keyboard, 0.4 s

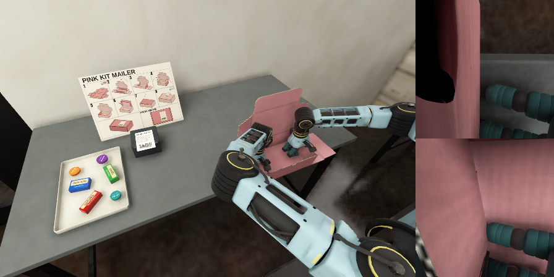R 407 707 617, 16 99 6, -91 17 -39, 0, tips 19 -5 108, 19 7 107, -19 5 107, -19 -8 108. L 188 709 520, 1 100 1, -92 1 -39, 12, tips 19 8 106, 19 -19 105, -19 -20 105, -19 1 106. Base. Camera 701, 0 70 71, 100 0 0

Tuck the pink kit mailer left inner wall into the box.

R> d1 r12 j1 thumb 0 -12 8 index 0 17 12 middle 0 14 9 ring 0 -17 14 L> d2 r21 z51 thumb 0 37 24 index 0 -28 24 middle 0 -27 24 ring 0 45 26
